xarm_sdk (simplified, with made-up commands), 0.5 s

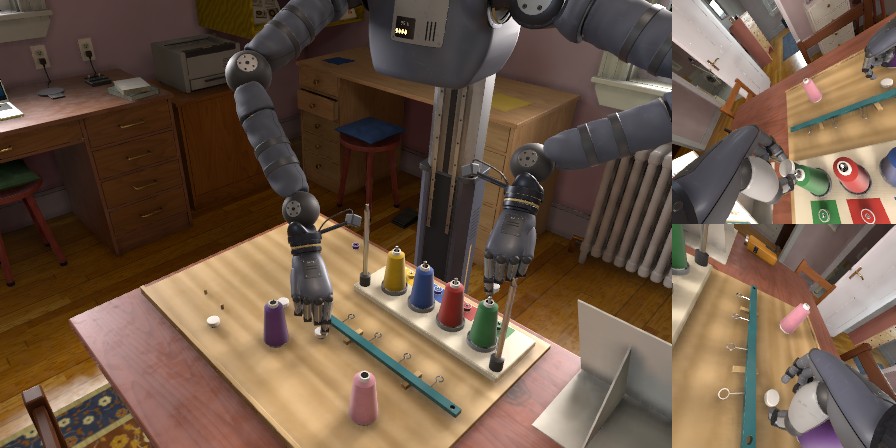R 489 57 57, 0 0 -100, 60 80 0, 24, tips 15 20 125, 15 74 125, 6 44 74, -10 40 66, -21 39 60. L 309 316 173, 0 0 -100, -97 -23 0, 9, tips 15 -33 124, 15 -68 125, 7 -45 63, -10 -43 56, -22 -42 51. Base. Camera 1048 582 746, -65 -56 -52, -65 76 -1
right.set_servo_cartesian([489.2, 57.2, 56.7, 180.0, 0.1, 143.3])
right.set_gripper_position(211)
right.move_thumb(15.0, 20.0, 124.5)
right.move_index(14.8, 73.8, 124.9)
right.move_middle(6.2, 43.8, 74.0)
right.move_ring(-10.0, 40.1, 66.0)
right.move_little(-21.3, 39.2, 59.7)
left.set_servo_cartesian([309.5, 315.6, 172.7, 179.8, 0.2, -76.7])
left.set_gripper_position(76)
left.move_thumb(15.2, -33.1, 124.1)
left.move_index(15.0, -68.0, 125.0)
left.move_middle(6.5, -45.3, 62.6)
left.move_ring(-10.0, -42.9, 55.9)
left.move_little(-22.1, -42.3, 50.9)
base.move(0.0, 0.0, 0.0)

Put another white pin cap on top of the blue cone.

right.set_servo_cartesian([488.7, 57.5, 41.8, 179.9, 0.1, 143.2])
right.set_gripper_position(209)
right.move_thumb(14.9, 19.7, 123.9)
right.move_index(14.7, 73.9, 124.9)
right.move_middle(6.3, 43.9, 74.0)
right.move_ring(-9.9, 40.1, 65.5)
right.move_little(-20.9, 39.3, 59.7)
left.set_servo_cartesian([307.6, 315.4, 166.5, 180.3, -0.3, -76.7])
left.set_gripper_position(0)
left.move_thumb(16.3, -45.2, 120.6)
left.move_index(17.2, -55.3, 122.0)
left.move_middle(6.5, -44.4, 63.1)
left.move_ring(-10.3, -42.3, 56.1)
left.move_little(-21.6, -41.9, 51.2)
base.move(0.1, 0.0, 0.0)
